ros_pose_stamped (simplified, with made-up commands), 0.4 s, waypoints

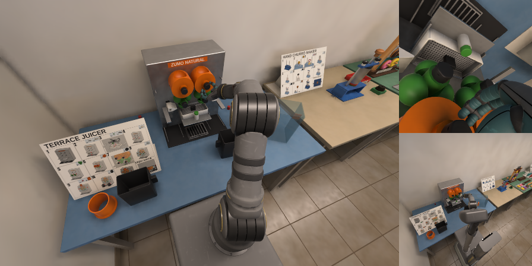R 620 -141 333, 100 -1 0, 1 66 -75, 38, tips 13 14 104, 18 64 105, 4 65 105. Base. Camera 11 131 786, 60 -23 -77, -36 -93 0
pose: {position: {x: 0.6204, y: -0.1414, z: 0.3331}, orientation: {x: -0.291, y: 0.644, z: -0.295, w: 0.644}}
gripper: {position: 0.0379}
thumb: {thumb_x: 0.0126, thumb_y: 0.0141, thumb_z: 0.1040}
index: {index_x: 0.0177, index_y: 0.0643, index_z: 0.1051}
middle: {middle_x: 0.0036, middle_y: 0.0649, middle_z: 0.1054}
base: {forward: 0.0000, left: 0.0000, turn_left: 0.000}

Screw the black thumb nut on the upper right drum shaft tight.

pose: {position: {x: 0.6203, y: -0.1422, z: 0.3356}, orientation: {x: -0.558, y: 0.433, z: -0.565, w: 0.426}}
gripper: {position: 0.0381}
thumb: {thumb_x: 0.0126, thumb_y: 0.0142, thumb_z: 0.1041}
middle: {middle_x: 0.0036, middle_y: 0.0647, middle_z: 0.1054}
